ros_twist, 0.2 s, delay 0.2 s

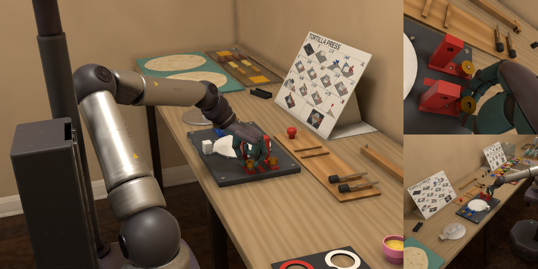R 397 401 51, 0 0 -100, 94 -34 0, 19, tips 14 30 124, 24 65 125, 6 64 125, -10 40 59, -21 40 53. Base. Camera -12 -822 682, 20 90 -39, 97 -25 -7

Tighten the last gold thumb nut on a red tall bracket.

twist: {linear: {x: 0.003, y: -0.001, z: -0.001}, angular: {x: 0.00, y: 0.00, z: 0.20}}
gripper: {position: 0.021}
thumb: {thumb_x: -0.007, thumb_y: -0.060, thumb_z: 0.013}
index: {index_x: 0.004, index_y: 0.035, index_z: 0.005}
middle: {middle_x: 0.000, middle_y: 0.034, middle_z: 0.008}
ring: {ring_x: -0.002, ring_y: -0.003, ring_z: 0.006}
little: {little_x: -0.002, little_y: 0.000, little_z: 0.007}
cmd_vel: {linear: {x: 0.000, y: 0.000}, angular: {z: 0.00}}
